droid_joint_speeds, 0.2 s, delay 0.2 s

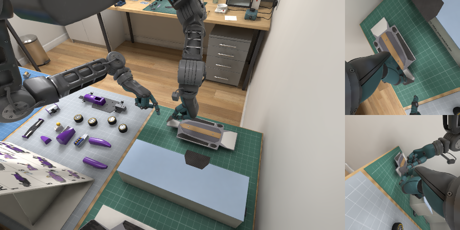R joints -24 14 -71 103 -71 -90 67, 145 -25 910, 18 -42 -89, 98 5 17, 0, tips 33 78 95, 28 109 122, 6 40 64, -10 38 58. L joints 34 18 -79 97 40 -92 79, 284 -12 926, -66 2 -75, -75 -10 66, 0, tips 15 -41 125, 17 -51 126, 7 -45 63, -10 -43 55. Torso joints 730. Base. Camera 468 -461 1470, -27 62 -74, 92 38 -2

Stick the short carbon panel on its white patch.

[0.00, 0.00, 0.00, 0.00, 0.00, 0.00, 0.00, 1.00, 0.000, 0.000, 0.000, 0.000, 0.000, 0.000, 0.000, 0.000, 0.000, 0.000, 0.000, 0.000, 0.00, 0.00, 0.00, 0.00, 0.00, 0.00, 0.00, 1.00, 0.006, -0.005, 0.000, 0.000, -0.009, 0.003, 0.000, 0.000, 0.000, 0.000, 0.000, 0.000, 0.000, 0.000, 0.000, 0.00]
